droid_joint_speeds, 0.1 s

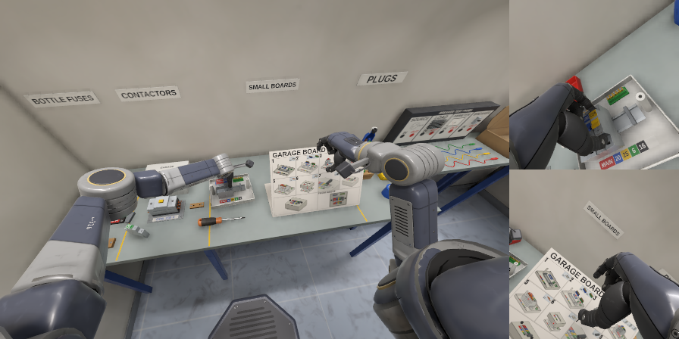R joints 71 41 -47 126 47 -84 4, 468 -286 347, 38 5 -92, 91 14 38, 40, tips 15 9 124, 15 84 125, 6 44 74, -10 41 66, -22 40 59. L joints 7 75 -107 55 51 -52 74, 632 29 82, -6 0 -100, -100 -8 6, 26, tips 15 -18 125, 15 -73 125, 6 -45 63, -10 -43 56, -22 -42 51. Torso joints 684. Base. Camera 114 -13 724, 66 -10 -74, -15 -99 0

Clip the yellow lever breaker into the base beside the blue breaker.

[-0.01, 0.00, 0.00, -0.01, 0.00, 0.00, 0.00, 0.58, 0.000, 0.000, 0.000, 0.000, 0.000, 0.000, 0.000, 0.000, 0.000, 0.000, 0.000, 0.000, 0.000, 0.000, 0.000, -0.01, -0.01, 0.00, -0.03, 0.00, 0.01, -0.01, 0.74, 0.001, 0.041, 0.005, -0.005, -0.045, 0.005, 0.000, 0.000, 0.000, 0.000, 0.000, 0.000, 0.000, 0.000, 0.000, 0.000, 0.000, 0.000, 0.00]
